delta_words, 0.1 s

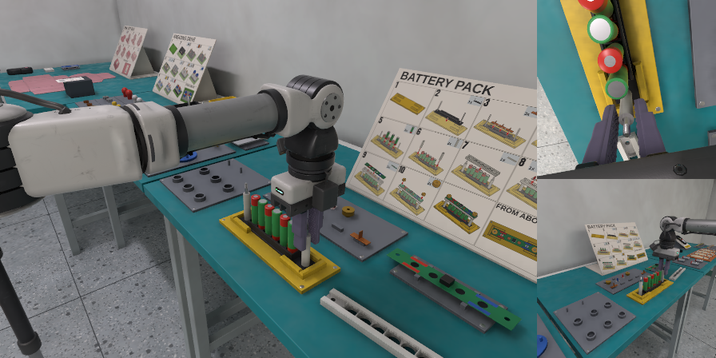R 58 350 480, 0 100 0, 80 0 60, 19. Base. Camera 409, -1 45 89, 100 1 0

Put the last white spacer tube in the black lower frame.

R right 0 tipaway 0 open 8
